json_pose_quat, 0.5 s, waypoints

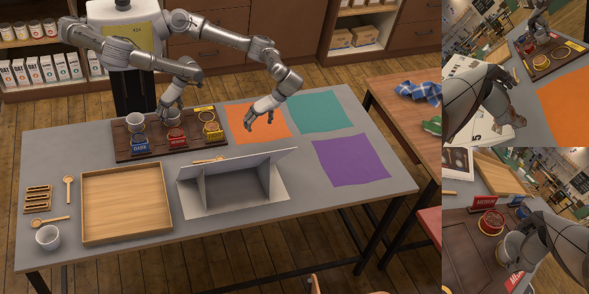R 415 131 886, 0 -1 -100, 49 -87 1, 64, tips 12 8 134, 25 87 135, 7 89 135, -11 84 132. L 618 455 967, 0 0 -100, -8 100 0, 79, tips 11 -3 134, 25 -98 136, 7 -99 135, -11 -99 132. Base. Camera 1811 -68 2231, -64 20 -74, 26 97 3
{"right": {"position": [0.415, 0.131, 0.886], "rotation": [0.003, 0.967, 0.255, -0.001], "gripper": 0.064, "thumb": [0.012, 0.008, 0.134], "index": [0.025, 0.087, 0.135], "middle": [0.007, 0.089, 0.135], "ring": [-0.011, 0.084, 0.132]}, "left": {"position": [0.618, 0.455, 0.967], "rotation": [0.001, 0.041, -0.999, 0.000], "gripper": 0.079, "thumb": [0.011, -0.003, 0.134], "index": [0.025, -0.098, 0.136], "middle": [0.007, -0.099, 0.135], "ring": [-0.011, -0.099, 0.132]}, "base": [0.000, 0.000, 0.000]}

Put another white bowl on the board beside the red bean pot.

{"right": {"position": [0.415, 0.131, 0.887], "gripper": 0.088, "thumb": [0.010, -0.003, 0.133], "index": [0.025, 0.103, 0.135], "middle": [0.007, 0.103, 0.135], "ring": [-0.011, 0.103, 0.132]}, "left": {"position": [0.617, 0.455, 0.968], "index": [0.025, -0.099, 0.136], "middle": [0.007, -0.100, 0.135]}}
